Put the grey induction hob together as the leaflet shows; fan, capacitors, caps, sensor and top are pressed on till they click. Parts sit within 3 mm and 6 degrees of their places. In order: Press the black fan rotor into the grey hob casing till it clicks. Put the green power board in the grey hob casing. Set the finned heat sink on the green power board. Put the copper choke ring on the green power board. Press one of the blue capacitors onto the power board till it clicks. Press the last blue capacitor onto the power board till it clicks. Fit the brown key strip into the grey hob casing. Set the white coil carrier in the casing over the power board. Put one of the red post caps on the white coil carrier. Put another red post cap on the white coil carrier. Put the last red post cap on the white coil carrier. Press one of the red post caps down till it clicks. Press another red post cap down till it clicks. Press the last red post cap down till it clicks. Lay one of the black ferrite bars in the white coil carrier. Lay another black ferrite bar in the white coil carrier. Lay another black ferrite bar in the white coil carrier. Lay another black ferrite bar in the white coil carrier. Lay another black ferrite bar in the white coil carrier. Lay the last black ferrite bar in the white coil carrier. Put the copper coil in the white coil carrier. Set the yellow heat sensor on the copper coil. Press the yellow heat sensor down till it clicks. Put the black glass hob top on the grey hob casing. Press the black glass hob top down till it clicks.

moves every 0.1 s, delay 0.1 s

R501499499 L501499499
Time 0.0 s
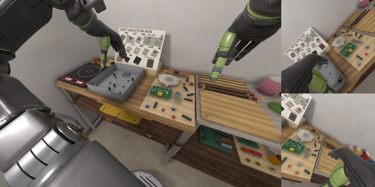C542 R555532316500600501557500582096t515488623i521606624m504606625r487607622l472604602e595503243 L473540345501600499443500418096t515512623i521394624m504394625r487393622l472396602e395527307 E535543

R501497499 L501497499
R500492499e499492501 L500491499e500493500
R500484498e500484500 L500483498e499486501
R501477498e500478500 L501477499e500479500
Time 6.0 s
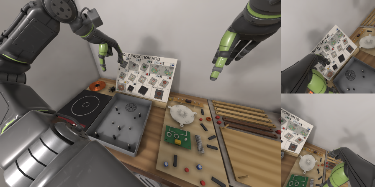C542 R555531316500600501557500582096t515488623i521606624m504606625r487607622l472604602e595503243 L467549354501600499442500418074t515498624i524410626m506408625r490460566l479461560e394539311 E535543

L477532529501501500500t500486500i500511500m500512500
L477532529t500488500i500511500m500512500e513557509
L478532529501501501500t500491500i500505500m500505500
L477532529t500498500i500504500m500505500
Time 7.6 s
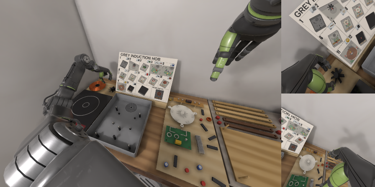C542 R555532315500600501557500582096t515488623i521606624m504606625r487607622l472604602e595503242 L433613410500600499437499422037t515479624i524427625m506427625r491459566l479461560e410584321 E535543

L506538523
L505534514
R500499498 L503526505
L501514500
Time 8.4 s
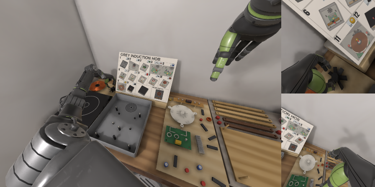C542 R555532315500600501557500582096t515488623i521606624m504606625r487607622l472604602e595503242 L435629417500600500436500423037t515479624i524427625m506427625r491459566l479461560e417588325 E535543

hold
hold
hold
L500498497
L500497496
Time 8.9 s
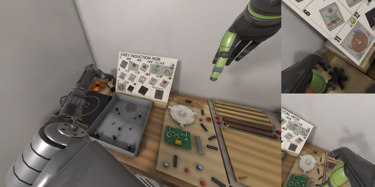C542 R555532315500600500557500582096t515488623i521606624m504606625r487607622l472604602e595503242 L435629417500600500436500423037t515479624i524427625m506427625r491459566l479461560e418588325 E535543

L500496497
hold
hold
hold
L501501496
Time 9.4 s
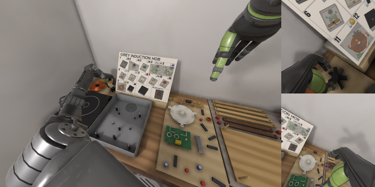C542 R555532315500600500557500582096t515488623i521606624m504606625r487607622l472604602e595503242 L435629416500600500436500423037t515479624i524427625m506427625r491459566l479461560e417588325 E535543

L501504494500501500500
L501511495
L501516498
L501514499
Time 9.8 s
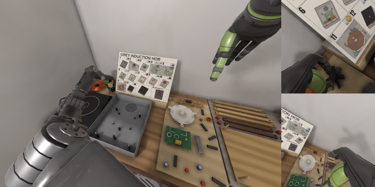C542 R555532315500600501557500582096t515488623i521606624m504606625r487607622l472604602e595503242 L435634415500600500436500423037t515479624i524427625m506427625r491459566l479461560e417590324 E535543

L500508499
L500502498
L500500498
L500499498
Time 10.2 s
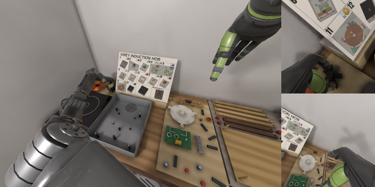C542 R555532315500600500557500582096t515488623i521606624m504606625r487607622l472604602e595503242 L435636415500600500436500423037t515479624i524427625m506427625r491459566l479461560e418590324 E535543

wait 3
Lt500496500i500504500m500504500
hold
Li500504500m500504500
Lt500497500i500504500m500504500
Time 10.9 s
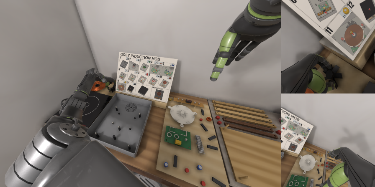C542 R555532315500600501557500582096t515488623i521606624m504606625r487607622l472604602e595503242 L435636415500600500436500423032t515477624i524430625m506430625r491459566l479461560e418591324 E535543

Li500504500m500504500
Lt500497500i500504500m500504500
Lt500497500i500504500m500504500
Li500504500m500505500
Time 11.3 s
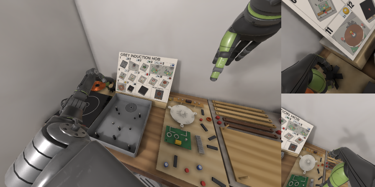C542 R555532315500600501557500582096t515488623i521606624m504606625r487607622l472604602e595503242 L435636415500600500436500423025t515474624i524434625m506434625r491459566l479461560e418591324 E535543

Lt500502500i500504500m500499500
Lt500495499i499502499m500502499r499500499
Lt501483496i499505498m500506497r499500497l500500498
Lt502474492i498509497m500511496l500500497
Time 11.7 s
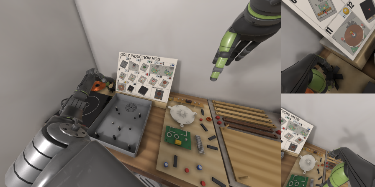C542 R555532315500600501557500582096t515488623i521606624m504606625r487607622l472604602e595503242 L435636415500600500436500423024t515475624i524437625m506435625r490459566l479461560e418591324 E535543

L501492498t502481495i499508498m500509497r500500497
L501480498t501482494i499509497m500510496r500500497l501500497
L499467494500502500500t501483495i499510497m500511496r500500497
L496457488500506500500r500500497l501499498
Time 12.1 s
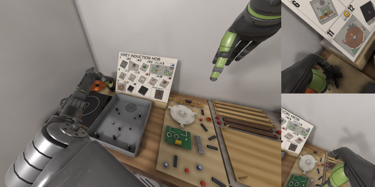C542 R555532315500600500557500582096t515488623i521606624m504606625r487607622l472604602e595503242 L435633415500600500436500424020t516471624i524436625m506435625r490460563l479461557e417590324 E535543

L492457478500509500500r500500497l500500498
L488463466500510500500t502480494l500500498
L485474456500511500500t502478493i498511497m499512495r500499497l500500498
L484484451500512500500t502475491i497512496m499514494l500499498
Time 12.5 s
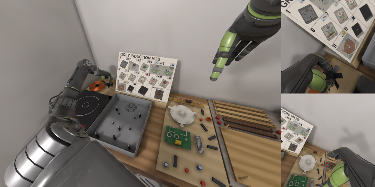C542 R555532315500600500557500582096t515488623i521606624m504606625r487607622l472604602e595503242 L431615405500600500426500432020t516471624i524437625m506436625r490460559l479461554e405585316 E535543

L485492448499512500500t502474491i497513496
L488497446499513500500r500499498l500499499
L498500448499513500500r500499499l500499499
L512500451499513500500
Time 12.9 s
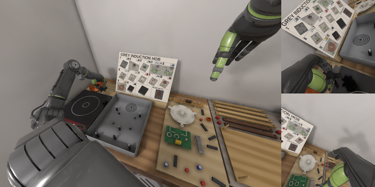C542 R555532315500600500557500582096t515488623i521606624m504606625r487607622l472604602e595503242 L426612386500600501417500445020t516471624i524437625m506436625r490459557l478460552e400590306 E535543

L528500459499514500500t502474490r499498499l500499499
L541500469499514500500
L549500480499513500500
L552500487499513500500
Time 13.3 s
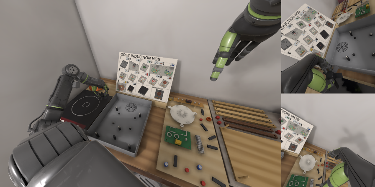C542 R555532316500600501557500582096t515488623i521606624m504606625r487607622l472604602e595503243 L436612369500600500407500462019t516471624i524437625m506436625r490457556l478458551e400597299 E535543

L553501492500513500500
L553502494500512499500
L552504496500512499500
L552509496500511499500
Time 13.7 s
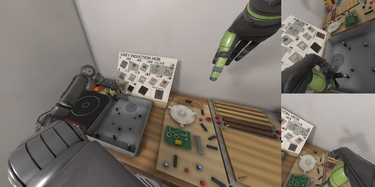C542 R555532316500600500557500582096t515488623i521606624m504606625r487607622l472604602e595503243 L461613365499600500401499483019t516471624i524437625m506436625r489457556l478458551e404595307 E535543

L547517496500510499500
L541526497500509499500
L529530498500507499500
L515528499500505499500
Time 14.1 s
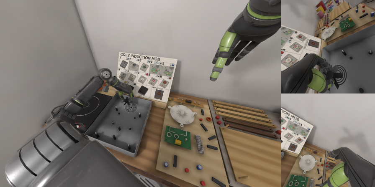C542 R555532315500600501557500582096t515488623i521606624m504606625r487607622l472604602e595503242 L480622364499600499400499498019t516471624i524437625m506436625r489457556l478458551e411598313 E535543

L505519499
L501508499
hold
hold
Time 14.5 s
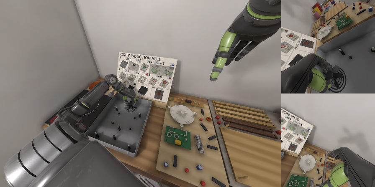C542 R554532315500600501557500582096t515488623i521606624m504606625r487607622l472604602e595503242 L482629364500600499400500501019t516471624i524437625m506436625r489457556l478458551e413600312 E535543

hold
hold
hold
L500499499
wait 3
L500499499500501500500
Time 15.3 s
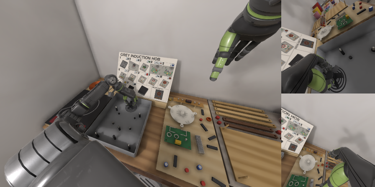C542 R555532315500600501557500582096t515488623i521606624m504606625r487607622l472604602e595503242 L482629364500600499400500501019t516471624i524437625m506436625r489457556l478458551e413600312 E535543

L500499499501503499500
L500499500501504499500
L500500500500505499500
L500500499500505499500
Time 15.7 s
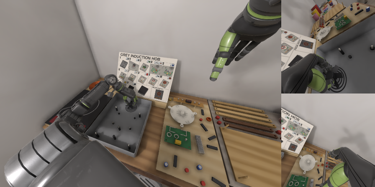C542 R555532315500600501557500582096t515488623i521606624m504606625r487607622l472604602e595503243 L482630364501600500400501507019t516471624i524437625m506436625r489457556l478458551e413600313 E535543

L500500499500505499500
L499500500500503499500t501475491i498513495
L500502499
L500503498
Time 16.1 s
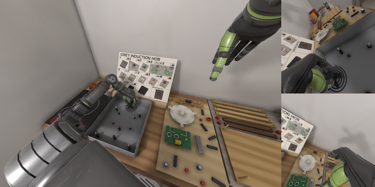C542 R555532315500600500557500582096t515488623i521606624m504606625r487607622l472604602e595503242 L482630365503600500401503511019t515471624i524437625m506436625r489457556l478458551e414600313 E535543

L500503498
L500503499
L500503499
L500503499
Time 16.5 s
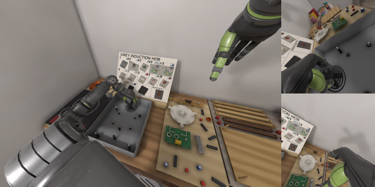C542 R555532315500600501557500582096t515488623i521606624m504606625r487607622l472604602e595503242 L482633364503600500401503511019t515471624i524437625m506436625r489457556l478458551e414601312 E535543

L500503499
L500503499
L500502499
L501501499
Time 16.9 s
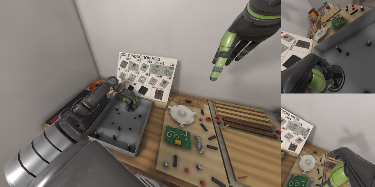C542 R555532315500600501557500582096t515488623i521606624m504606625r487607622l472604602e595503243 L482634365503600500401503511019t515471624i524437625m506436625r489457556l478458551e414602312 E535543

L500501499
L500501499
L500499499
hold
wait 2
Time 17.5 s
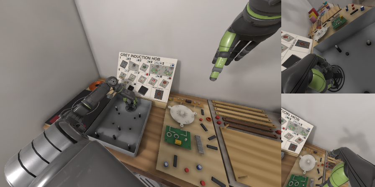C542 R555532316500600500557500582096t515488623i521606624m504606625r487607622l472604602e595503243 L482635365503600500401503511019t515471624i524437625m506436625r489457556l478458551e414602312 E535543

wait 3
L500501499
L500504499
L500505499
L500507499
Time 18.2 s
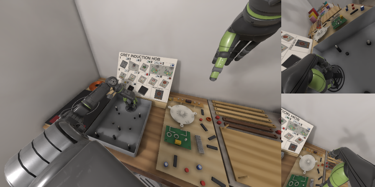C542 R554532316500600501557500582096t515488623i521606624m504606625r487607622l472604602e595503243 L482635365503600500401503511019t515471624i524437625m506436625r489457556l478458551e414602312 E535543

L500508499
L500510499
L500512499
L500514499t503474490
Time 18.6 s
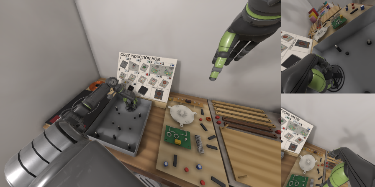C542 R554532316500600501557500582096t515488623i521606624m504606625r487607622l472604602e594503244 L482635366503600500401503511019t515471624i524438625m506437624r489457556l478458551e415602313 E535543

L500516499
L499517499
L499519499
L499522499
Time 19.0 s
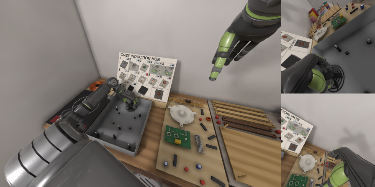C542 R554532316500600501557500582096t515488623i521606624m504606625r487607622l472604602e594503244 L482636366503600501401503511019t515472624i524438624m506438624r489457556l478458551e415602313 E535543

L499524500
L500501502500500500500
hold
hold
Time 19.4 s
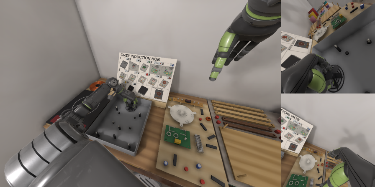C542 R554532316500600501557500582096t515488623i521606624m504606625r487607622l472604602e594503244 L482636366503600502401502512019t515472623i524438624m506438624r489457556l478458551e414602313 E535543

hold
hold
hold
L501499499500500500500
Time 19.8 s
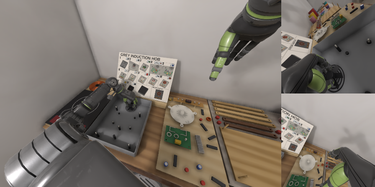C542 R554532316500600501557500582096t515488623i521606624m504606625r487607622l472604602e594503244 L482636366503600502401503512019t515472623i524438624m506438624r489457556l478458551e414602312 E535543

hold
hold
hold
L500498498
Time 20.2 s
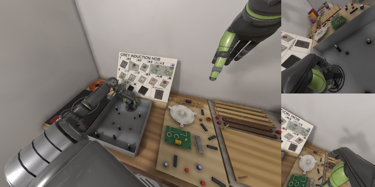C542 R555532316500600500557500582096t515488623i521606624m504606625r487607622l472604602e595503243 L482636365503600501401503512019t515472623i524438624m506438624r489457556l478458551e414602312 E535543

hold
hold
hold
Lt502475491m500511495
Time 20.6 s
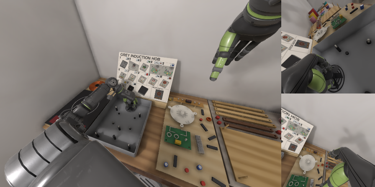C542 R555532315500600500557500582096t515488623i521606624m504606625r487607622l472604602e595503242 L482636365504600501401503512019t515472623i524438624m506438624r489457556l478458551e414602311 E535543

L501499500t501488497i499505499m500506498
L501501501t500501500i500499500m500499500
Lt500502500i500498500m500497500
Lt500504500i500496500m500495500
L500501500t500507500i500492500m500492500r500502502l500501502
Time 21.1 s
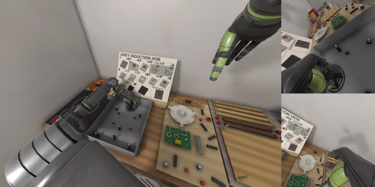C542 R555532316500600501557500582096t515488623i521606624m504606625r487607622l472604602e595503243 L482636365504600501401503512022t515474624i524437625m506436624r489457556l478458551e414602312 E535543

L500501500i500490501m500493501r500501504l500501503
Lt499506501i499489501r500502507l501502506
L501500500500499500500t500502501i499488502l501501504
Lt500499500i499488501m501499500r500500504
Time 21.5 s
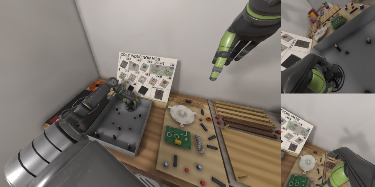C542 R555532316500600501557500582096t515488623i521606624m504606625r487607622l472604602e595503243 L482636365503600501401503512035t515481624i524433624m506428625r490459561l478460555e415602312 E535543

Lt500498500i499488501r500500502l500500502
L501494500i500488501r500500502
L501485500
L502471498i500498501r500500502l501500501
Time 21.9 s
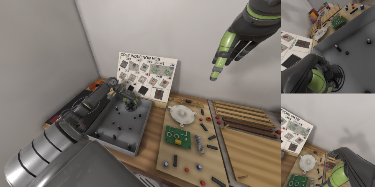C542 R555532316500600500557500582096t515488623i521606624m504606625r487607622l472604602e595503243 L482634366504600501401503511040t515479624i523421625m507428625r490459564l478460558e414601313 E535543

L502458496i500506500l501500501
L507458490i500508500r500501501
L515470483l500500501
L515484483l500501501
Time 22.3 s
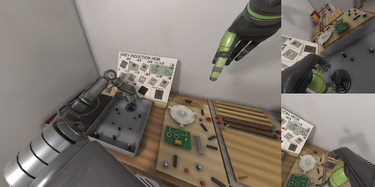C542 R554532315500600501557500582096t515488623i521606624m504606625r487607622l472604602e595503242 L484619363503600501401503511037t515479624i523426625m507428625r490459566l479460559e414597316 E535543

hold
L502498497
hold
L500499499
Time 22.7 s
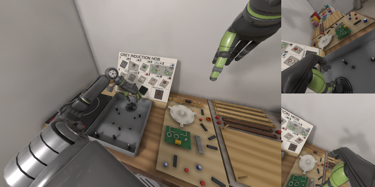C542 R554532316500600500557500582096t515488623i521606624m504606625r487607622l472604602e594503243 L487616360503600501401503511037t515479624i523427625m507428625r490460566l478461560e414597316 E535543

B499500504
B497500514
B494500528
B490499542
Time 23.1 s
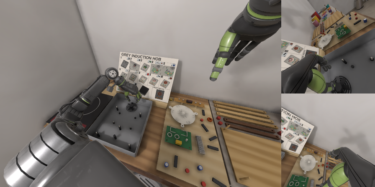C542 R554532315499600500557500582096t515488623i521606624m504606625r487607622l472604602e594503243 L487616360503600501401503511037t515479624i523427625m507428625r490460566l478461560e412597315 E535543

B487499554
B485498564
B484498570
B483498573
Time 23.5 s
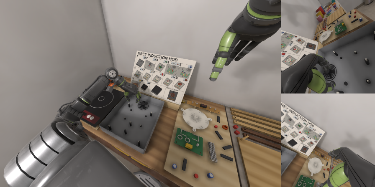C542 R554532315500600501557500582096t515488623i521606624m504606625r487607622l472604602e594503244 L487616360504600501401503511037t515479624i523427625m507428625r490460566l478461560e411597313 E535543

B483498574
B484498571
B485499567
B487499559
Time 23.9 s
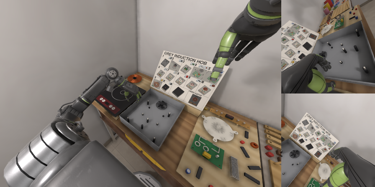C542 R555532315500600500557500582096t515488623i521606624m504606625r487607622l472604602e594503244 L487616360504600501401503511037t515479624i523427625m507428625r490460566l478461560e412597314 E535543

B489499548
B492499535
B495500522
hold
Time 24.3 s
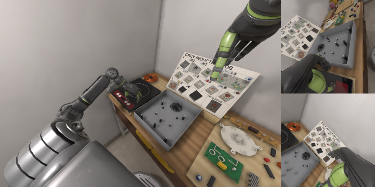C542 R555532316500600500557500582096t515488623i521606624m504606625r487607622l472604602e595503243 L488616360504600501401504511037t515479624i523427625m507428625r490460566l478461560e415597317 E535543

hold
B500500500
Rm500498500
Ri498500500m500481499r500489501l500498501
